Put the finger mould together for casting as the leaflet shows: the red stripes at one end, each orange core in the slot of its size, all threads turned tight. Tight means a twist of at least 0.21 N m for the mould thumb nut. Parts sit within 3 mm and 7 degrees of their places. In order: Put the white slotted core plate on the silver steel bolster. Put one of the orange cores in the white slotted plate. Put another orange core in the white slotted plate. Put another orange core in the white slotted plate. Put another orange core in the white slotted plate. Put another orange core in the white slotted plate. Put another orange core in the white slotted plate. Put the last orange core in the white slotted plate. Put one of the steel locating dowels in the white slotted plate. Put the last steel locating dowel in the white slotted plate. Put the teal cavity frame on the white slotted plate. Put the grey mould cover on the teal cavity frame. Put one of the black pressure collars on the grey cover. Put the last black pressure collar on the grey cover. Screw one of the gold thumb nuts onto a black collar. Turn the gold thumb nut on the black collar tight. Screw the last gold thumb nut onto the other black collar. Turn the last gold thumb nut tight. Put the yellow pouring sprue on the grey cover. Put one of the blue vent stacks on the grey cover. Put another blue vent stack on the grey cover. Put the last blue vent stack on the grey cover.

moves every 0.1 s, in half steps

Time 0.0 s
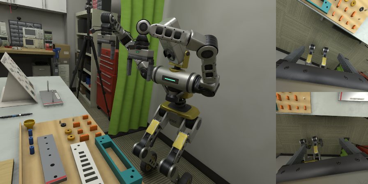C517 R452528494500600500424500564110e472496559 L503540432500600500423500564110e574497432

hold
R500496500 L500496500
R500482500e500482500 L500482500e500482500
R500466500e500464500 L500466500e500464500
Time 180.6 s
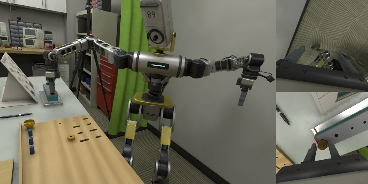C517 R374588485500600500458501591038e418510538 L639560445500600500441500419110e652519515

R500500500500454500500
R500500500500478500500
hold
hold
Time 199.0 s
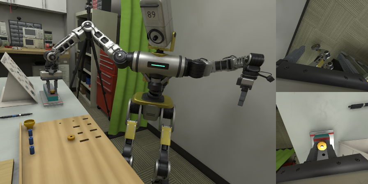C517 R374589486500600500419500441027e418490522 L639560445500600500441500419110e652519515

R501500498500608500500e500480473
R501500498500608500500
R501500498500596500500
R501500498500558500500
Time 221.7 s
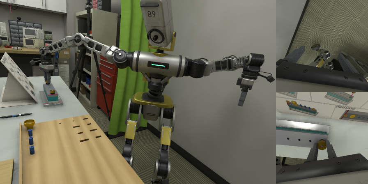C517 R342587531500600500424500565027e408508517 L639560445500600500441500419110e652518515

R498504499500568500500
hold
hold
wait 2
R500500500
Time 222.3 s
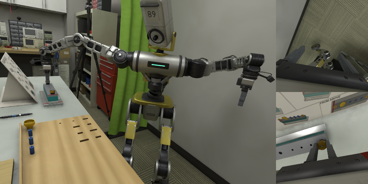C517 R342588531500600500447500585027e407508516 L639560445500600500441500419110e652518515

hold
hold
hold
R498502501500500500511
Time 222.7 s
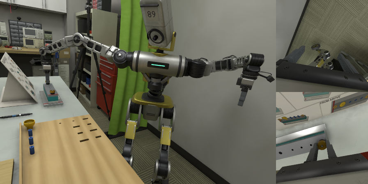C517 R342588531500600500447500585028e407507516 L639560445500600500441500419110e652518515

hold
hold
hold
R502500499500484500500
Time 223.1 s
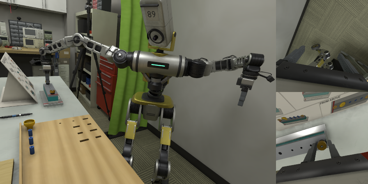C517 R341588531500600500446500584038e407508516 L639560445500600500441500419110e652518515

R500500500500442500500
R500502500500406500500
R500502500500390500500
R500500500500388500500
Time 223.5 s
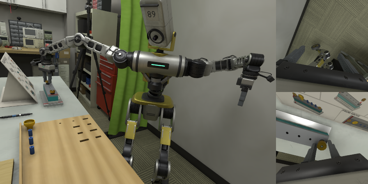C517 R341588531500600500405500532038e408508518 L639560445500600500441500419110e652518515

R500500500500388500500
R500500500500388500500
R500500500500388500500
R500500500500388500500
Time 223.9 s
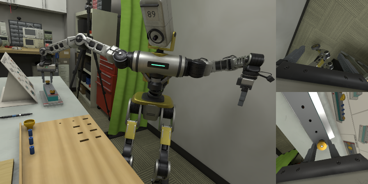C517 R341588531500600500412500452038e409509521 L639560445500600500441500419110e652518515

R500500500500388500500
R500500500500388500500
R498500501500388500500
R500500500500388500500
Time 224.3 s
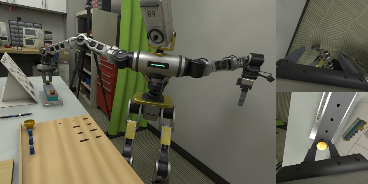C517 R341588531500600500476500403038e410510524 L639560445500600500441500419110e652518515

R500500500500386500500e505512517
R500500500500386500500
R500500500500388500500
R500500500500388500500
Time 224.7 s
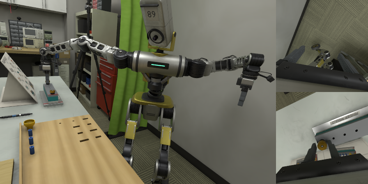C517 R341588531500600500546500411038e411513527 L639560445500600500441500419110e652518515

R500500500500388500500
R500500500500388500500
R500500500499388498500
R500500500499388498500
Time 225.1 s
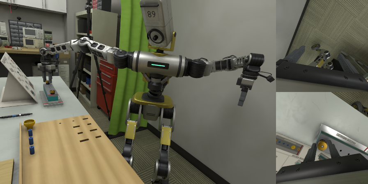C517 R341588532501600500599499484038e411515528 L639560445500600500441500419110e652518515

R500500500500388500500
R500500500500388500500
R500500500500388500500
R500502500500388500500
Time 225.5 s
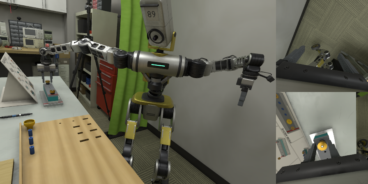C517 R341588531500600500579500562038e411516529 L639560445500600500441500419110e652518515

R500500500500388500500
R500500500500398500500
R500500500500424500500
R500500500500454500500
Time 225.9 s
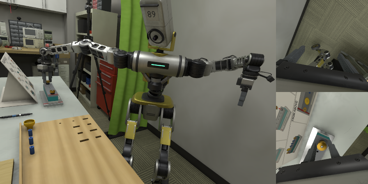C517 R341588531500600500529500596038e412517531 L639560445500600500441500419110e652518515

R500500500500480500500
R500500500500494500500
hold
R500500500500500500479
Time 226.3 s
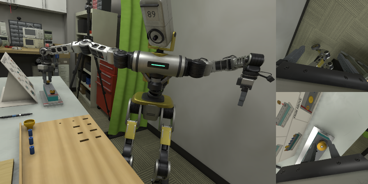C517 R341588531500600500520500598038e412518531 L639560445500600500441500419110e652518515

hold
hold
hold
R500500500500518500500
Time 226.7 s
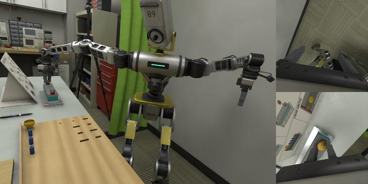C517 R341588531500600500521500598027e412518531 L639560445500600500441500419110e652518515

R500500500500558500500e500500500
R500500500500590500500
R500500500500604500500
R500500500500608500500
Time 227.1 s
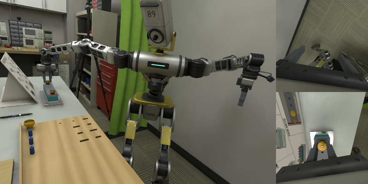C517 R341588532500600500576500565027e412517530 L639560445500600500441500419110e652518515

R500500500500608500500
R499500498500608500500
R499500498500608500500
R499500498500606500500
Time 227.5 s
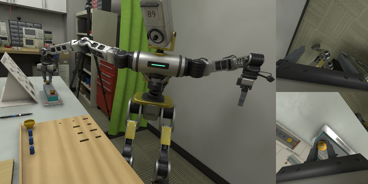C517 R342588532500600500600500491027e411515529 L639560445500600500441500419110e652518515

R499500498500606500500
R498500499500608500500e501498496
R498500499500608500500
R498500499500608500500
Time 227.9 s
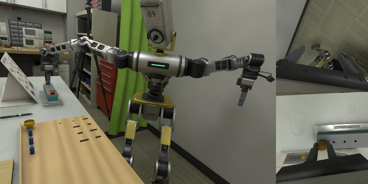C517 R342588531501600500564500423027e411514528 L639560445500600500441500419110e652518515

R498500499500608500500
R498500499501608502500
R496500499501606502500
R496500499500606500500
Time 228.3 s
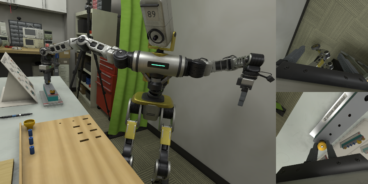C517 R342588531500600500491500400027e410512526 L639560445500600500441500419110e652518515

R496500501501608502500
R496500501501608502500
R496500501500608500500
R496500501501608502500
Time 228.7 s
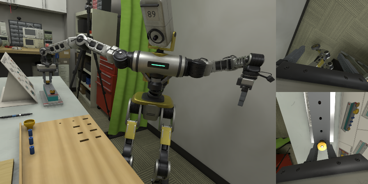C517 R342588531500600499423500436027e409510523 L639560445500600500441500419110e652518515

R496500501501608502500
R497500503500608500500
R497500503500606500500
R499500502502606499500
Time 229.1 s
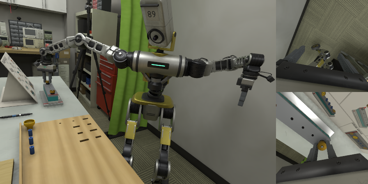C517 R342588531500600500400500509027e408509519 L639560445500600500441500419110e652518515

R499500502502608499500
R499500502500608500500e497498490
R499500502502608499500
R501500502502592499500
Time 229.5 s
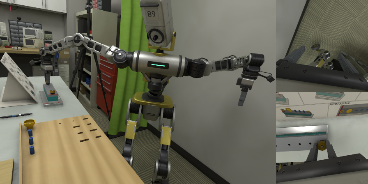C517 R341588531500600500436500577027e407508517 L639560445500600500441500419110e652518515

R501500502500550500500
hold
hold
R501500502500500500511
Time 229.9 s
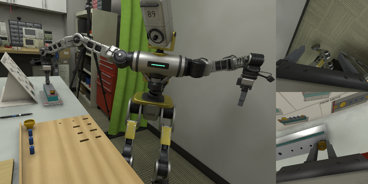C517 R341588531500600500447500585027e407508516 L639560445500600500441500419110e652518515

hold
hold
hold
R499500498500496500500
R500500500500464500500
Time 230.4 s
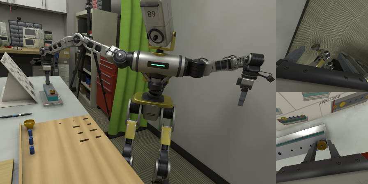C517 R341588531500600500446500584038e407508516 L639560445500600500441500419110e652518515

R500500500500420500500
R500500500500394500500
R499500498500388500500
R500500500500388500500
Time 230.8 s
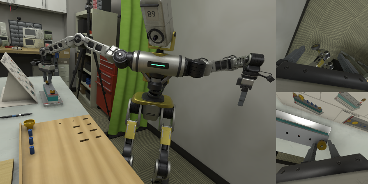C517 R341588531500600500405500531038e408508518 L639560445500600500441500419110e652518515

R500500500500388500500
R500500500500388500500
R500500500500390500500e506510521
R500500500500390500500
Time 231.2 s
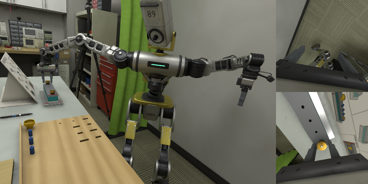C517 R341588531500600500412500452038e409510522 L639560445500600500441500419110e652518515

R500500500500388500500
R500500500500388500500
R500500500500388500500
R500500500500388500500
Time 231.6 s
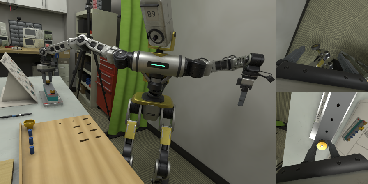C517 R341588531500600500475500403038e410511525 L639560445500600500441500419110e652518515

R500500500500388500500
R500500500500388500500
R500500500500388500500
R500502500500388500500
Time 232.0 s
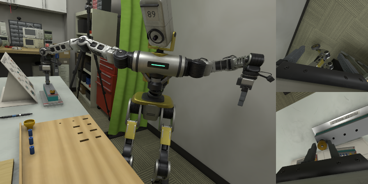C517 R341588531500600500554500416038e410513527 L639560445500600500441500419110e652518515

R500502500500388500500
R500500500500388500500
R500500500500388500500
R500500500500388500500
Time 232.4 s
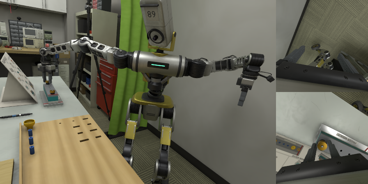C517 R341588531500600500599500483038e411515529 L639560445500600500441500419110e652518515

R500500500499390498500
R500500500499390498500
R500500500500388500500
R500500500500388500500
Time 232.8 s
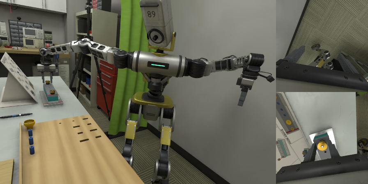C517 R341588531500600500580500560038e411517530 L639560445500600500441500419110e652518515

R500500500500390500500
R499500498500410500500
R500500500500438500500e502508506
R500500500500468500500
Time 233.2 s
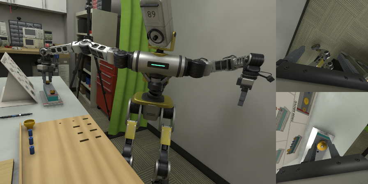C517 R341588531500600500531500595038e412518531 L639560445500600500441500419110e652518515

hold
R500500500500498500500
R500500500500500500479
hold
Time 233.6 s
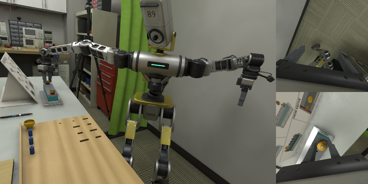C517 R341588531500600500522500598035e412518531 L639560445500600500441500419110e652518515

hold
hold
R500500500500502500500
R500500500500536500500
R500500500500578500500
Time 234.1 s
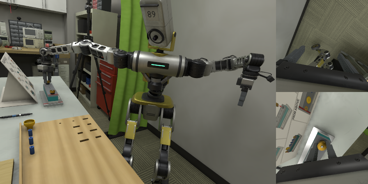C517 R341588531500600500532500595027e412518531 L639560445500600500441500419110e652518515

R500500500500600500500
R500500500500606500500
R500500500500608500500
R500500500500608500500
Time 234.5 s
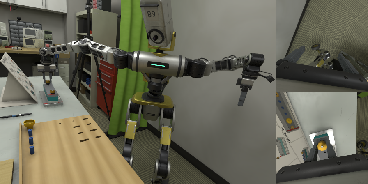C517 R341588531500600500588500547027e411516530 L639560445500600500441500419110e652518515

R499500498500606500500
R499500498500606500500e499498498
R499500498500606500500
R499500498500608500500
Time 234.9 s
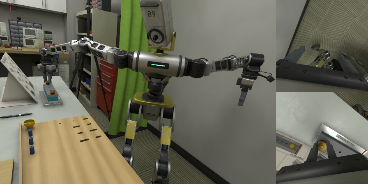C517 R342588531501600500596500471027e411515529 L639560445500600500441500419110e652518515

R498500499500608500500
R498500499500606500500
R498500499500606500500
R498500499500608500500
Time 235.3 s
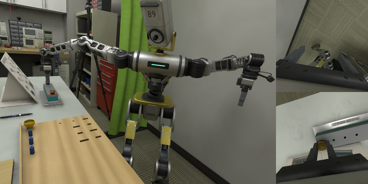C517 R342588531501600500547500412027e410513527 L639560445500600500441500419110e652518515

R498500499500608500500
R498500499500606500500
R496500501500606500500
R496500501500608500500
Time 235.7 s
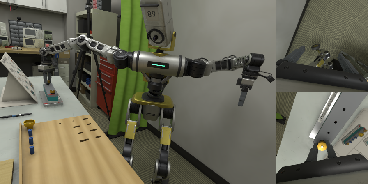C517 R342588531500600499471500404027e410511525 L639560445500600500441500419110e652518515

R496500501501608502500
R496500501501608502500
R496500501500606500500
R496500501502606499500
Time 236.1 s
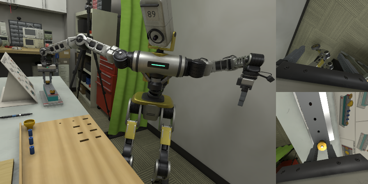C517 R342589531500600499412500453027e409510522 L639560445500600500441500419110e652518515

R498500501502608499500
R499500502502608499500e499496490
R499500502502606499500
R499500502500606500500
